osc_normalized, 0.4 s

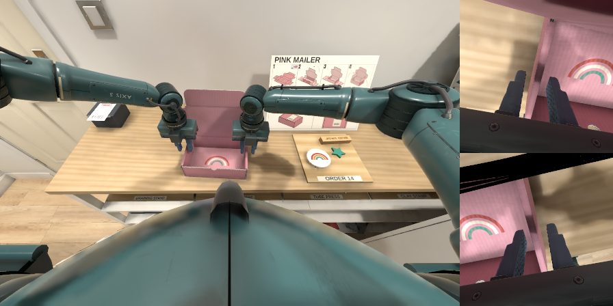R 473 -64 903, 1 0 -100, -6 -100 0, 28. L 484 161 903, 0 0 -100, -8 -100 0, 28. Base. Head 0 53. Camera 103 0 1372, 61 0 -80, 0 -100 0

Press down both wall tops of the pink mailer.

[-0.002, -0.076, -0.020, 0.000, 0.000, 0.000, 0.50, 0.002, 0.083, -0.019, 0.000, 0.000, 0.000, 0.49, 0.000, 0.000, 0.000, 0.000, 0.000]
